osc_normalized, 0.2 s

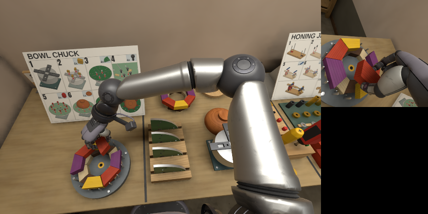R 333 163 980, 1 -2 -100, -48 88 -2, 16, tips 13 20 104, 13 59 105, 5 38 53, -8 36 47. Base. Head -6 54. Camera 123 -8 1450, 58 -6 -81, -10 -100 0

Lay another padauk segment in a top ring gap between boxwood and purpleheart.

[-0.233, 0.209, -0.069, -0.002, 0.010, 0.188, 1.00, 0.000, 0.000, 0.000, 0.000, 0.000, 0.000, 0.000, 0.000, 0.000, 0.000, 0.000, 0.000, 0.000, 0.000, 0.000, 0.000, 0.000]
